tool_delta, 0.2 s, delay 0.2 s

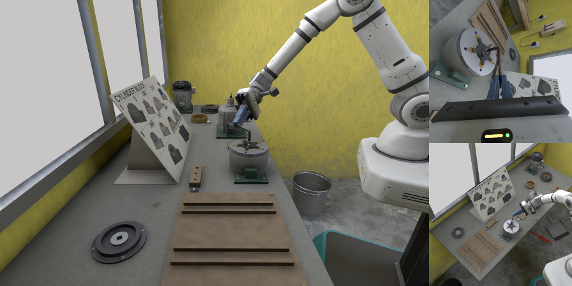R 74 238 708, -46 45 -77, -44 -86 -24, 5. Base. Camera 369, 0 40 92, 100 1 0

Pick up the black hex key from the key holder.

R499497502500500500495 B500500500
